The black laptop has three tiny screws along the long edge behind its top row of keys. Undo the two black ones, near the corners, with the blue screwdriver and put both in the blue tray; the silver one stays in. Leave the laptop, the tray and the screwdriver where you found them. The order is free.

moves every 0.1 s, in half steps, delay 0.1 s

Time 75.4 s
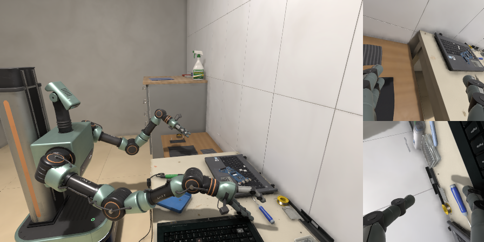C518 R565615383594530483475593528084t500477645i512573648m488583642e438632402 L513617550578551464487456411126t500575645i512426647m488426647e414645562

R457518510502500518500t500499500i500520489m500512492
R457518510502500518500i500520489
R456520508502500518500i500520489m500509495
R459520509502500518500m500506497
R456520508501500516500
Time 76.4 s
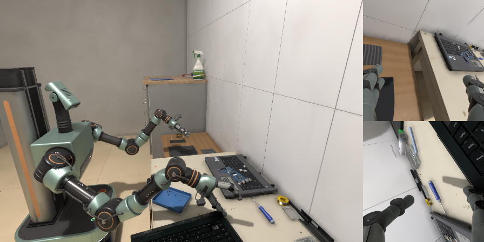C518 R548616388587546483461587531087t500477644i512572648m488589640e434639399 L513617550578551464487456411126t500575645i512426647m488426647e414645562

R499512498i500520489
R508502502498498504500
R523490507497498502500i500520489
R531486516497498495500i500520489m500500501
R518488515i500519488
R503492505i500503498 L497498499
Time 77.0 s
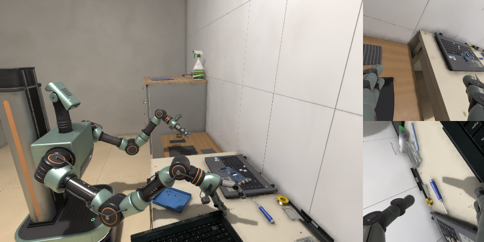C518 R552615389588545484461587530095t500477644i512589639m488589639e437636402 L513617550578551464487457411126t500575645i512426647m488426647e414645562

Ri500493505
Ri500487508m500499500
Rt500501499
R519486512499500491500i500495503
R547470530498498482500t500501499
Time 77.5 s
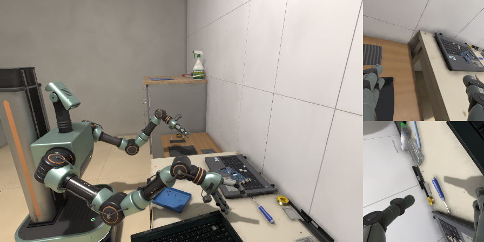C518 R553614390588544484461587529092t500477644i512586641m488588640e437635402 L513617550578551464487457411126t500575645i512426647m488426647e414645562

R563468541498496478500 L498498501
R567472543497496476500
R569486544496494474500
R568498542496494474500
R557510535496496479500
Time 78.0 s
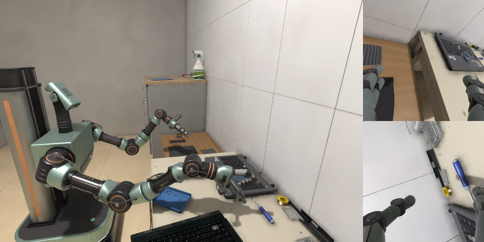C518 R571608400596524487480595526091t500478643i512585642m488588640e443626414 L513617550578551464487457411126t500575645i512426647m488426647e414645562

R544512529498496482500
R536514525498498485500
R531514521499498487500
R518508517
hold
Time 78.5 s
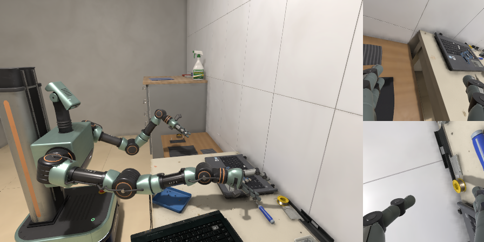C518 R583612407599510489492597523091t500478643i512585642m488588640e446616418 L513617550578551464487457411126t500575645i512426647m488426647e414645562

hold
hold
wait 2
R496498498
R498498497
hold
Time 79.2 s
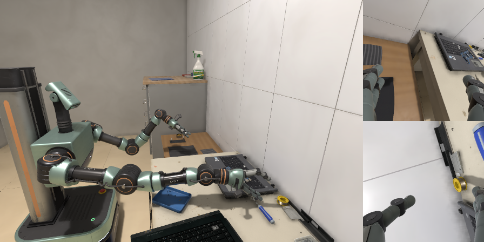C518 R584612408599510489493597523091t500478643i512585642m488588640e446613419 L513617550578551464487457411126t500575645i512426647m488426647e414645562

hold
hold
R493512500499500498500
R489526502
R491532501
R493520500
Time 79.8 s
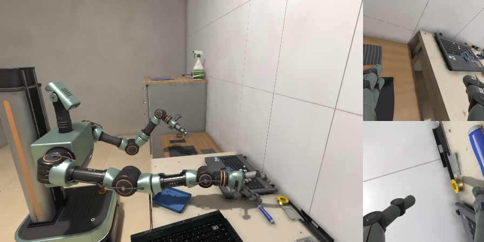C518 R583615408599509489493597523091t500478643i512585642m488588640e446617419 L513617550578551464487457411126t500575645i512426647m488426647e414645562

R483510496500500504500
R470506490502500511500i500502498
R464502484502498515500i500507496
R464502480502498518500i500511493
R468500475502500518500i500515491
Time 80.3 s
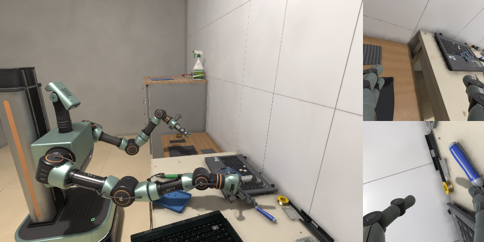C518 R578618406598515489488596524089t500478643i512580644m488588640e443627416 L513617550578551464487457411126t500575645i512426647m488426647e414645562

R471498471501500516500t500499501i500508495
R476500468500500512500i500506497
R481498465501500509500i500502499
R487478475i500499501
R494458490499500503500i500496502
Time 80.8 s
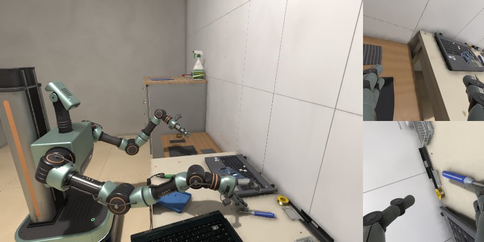C518 R571618398596528490475594525094t500477644i512588640m488588640e441631410 L513617550578551464487457411126t500575645i512426647m488426647e414645562

R498462501t500501499
R499482503i500497501
hold
hold
hold
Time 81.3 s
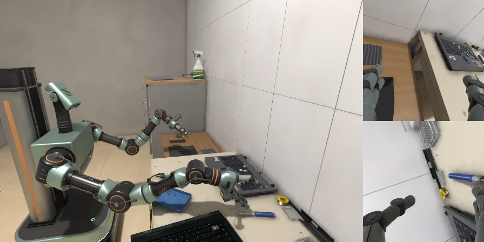C518 R570613397595529490474593525091t500478643i512584641m488588640e442627410 L513617550578551464487457411126t500575645i512426647m488426647e414645562

hold
hold
R499498503
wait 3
R516496488500500493500
R535496476499502487500
R540494470498502485500
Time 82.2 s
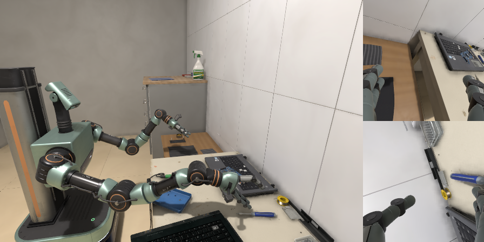C518 R573613395596526490477594525091t500478643i512584641m488588640e443626410 L513617550578551464487457411126t500575645i512426647m488426647e414645562

R536494475498502485500
R522508482500502488500
R506522494
R497520499
hold
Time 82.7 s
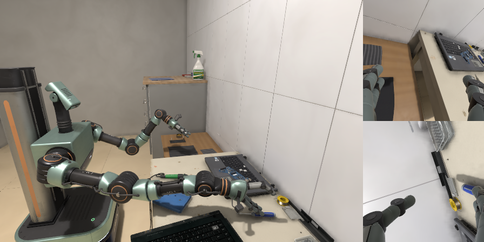C518 R580616391598517488486596525091t500478643i512584641m488588640e445617410 L513617550578551464487457411126t500575645i512426647m488426647e414645562

hold
hold
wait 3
R496496500
hold
hold
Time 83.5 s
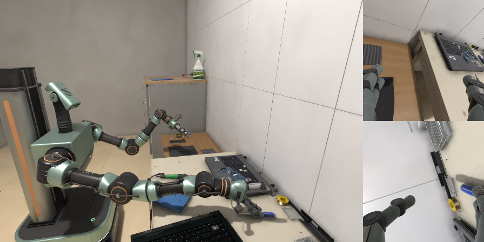C518 R580616391598517488486596525091t500478643i512584641m488588640e445617410 L513617550578551464487457411126t500575645i512426647m488426647e414645562

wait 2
R497502499
R498504501
R498506501
R497504502m500499500
R496506500m500498501
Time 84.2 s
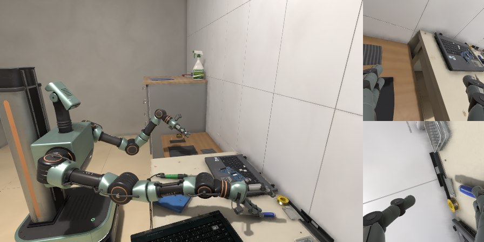C518 R580617391598517488486596525090t500478643i512584642m488587640e445618410 L513617550578551464487457411126t500575645i512426647m488426647e414645562

R497508499i500502500m500498501
R498498501i500502500
Ri500502500
Ri500506497m500499500
Rt500499501i500508496m500498501
Ri500510494m500497501
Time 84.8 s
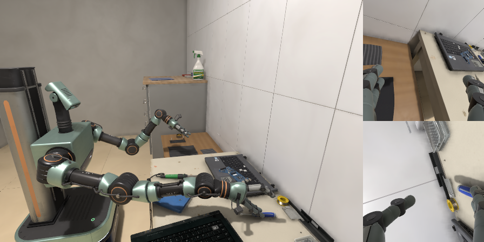C518 R580617391598517488486596525088t500478643i512582643m488585641e445618410 L513617550578551464487457411126t500575645i512426647m488426647e414645562

hold
R496500500i500506496
R484498505500498504500i500508495
R469498510501496509500
R457500515501496513500i500507495
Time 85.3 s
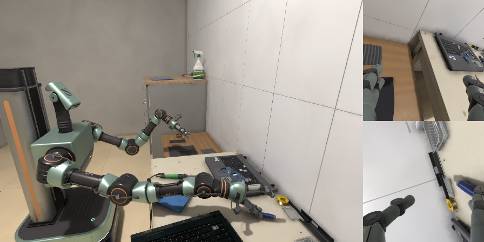C518 R578617392597520489484596525091t500477644i512589640m488582643e443624409 L513617550578551464487457411126t500575645i512426647m488426647e414645562

R456500516499496514500i500502499m500502499
R457500517499494514500m501503499
R457502517501494513500i500504497m500501500
R511496495500502496500i500505496
hold
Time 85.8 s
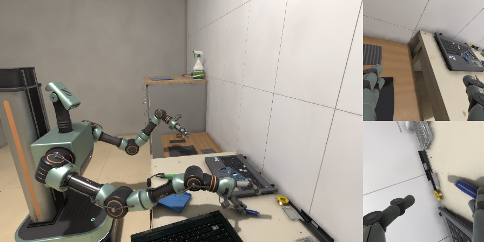C518 R567618396595531493472593524092t500477644i512591639m488582643e440633407 L513617550578551464487457411126t500575645i512426647m488426647e414645562

Ri500504497
hold
hold
R492500502500500500500
R475500509501498506500t500501499
